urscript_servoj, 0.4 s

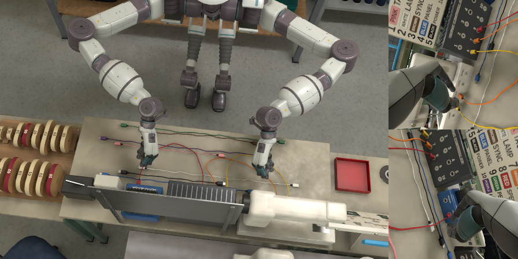R joints 143 47 -110 106 46 -61 37, 879 -220 103, 35 -45 -82, 87 48 11, 8, tips 21 38 153, 24 78 155, 9 54 92. L joints 142 57 -105 106 47 -61 27, 872 337 133, 33 48 -81, -90 43 -11, 8, tips 21 -38 153, 24 -78 155, 9 -55 93. Torso joints 279. Base. Camera 1466 73 1757, -42 -4 -91, -13 99 1
servoj([2.5039, 0.8139, -1.9221, 1.8535, 0.7943, -1.0679, 0.6534]) # right
rq_move(238) # right
set_thumb([0.021, 0.038, 0.153]) # right
set_index([0.024, 0.078, 0.155]) # right
set_middle([0.009, 0.054, 0.092]) # right
servoj([2.4789, 1.0033, -1.8258, 1.8520, 0.8263, -1.0640, 0.4691]) # left
rq_move(237) # left
set_thumb([0.021, -0.038, 0.153]) # left
set_index([0.024, -0.078, 0.155]) # left
set_middle([0.009, -0.055, 0.093]) # left
set_torso([0.279])
set_base([0.000, 0.000, 0.0000])

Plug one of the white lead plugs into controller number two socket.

servoj([2.4776, 0.6875, -1.9341, 1.7866, 0.7721, -1.3449, 0.9038]) # right
set_thumb([0.022, 0.038, 0.153]) # right
servoj([2.4394, 1.0122, -1.8327, 1.7793, 0.7420, -1.2357, 0.6368]) # left
set_thumb([0.021, -0.037, 0.153]) # left
set_index([0.023, -0.077, 0.155]) # left
set_base([0.000, 0.000, -0.0002])
